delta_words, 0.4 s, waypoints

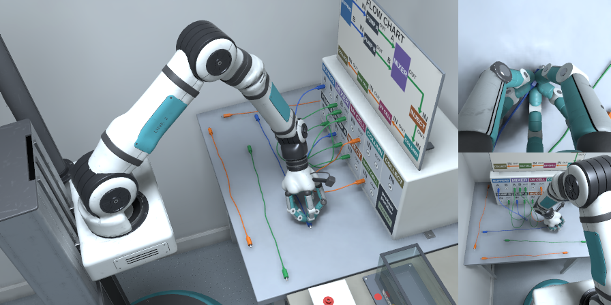R 100 1150 836, 13 87 -47, -99 15 0, 11, tips 0 -14 144, 13 -4 144, 7 9 143, -8 12 144, -12 -5 144. Camera 1170, -7 72 69, 99 10 0

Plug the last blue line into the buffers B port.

R left 1 up 12 away 1 tipnear 2 tipright 1 close 3t500500500i499501499m499500500r501498499l502502499
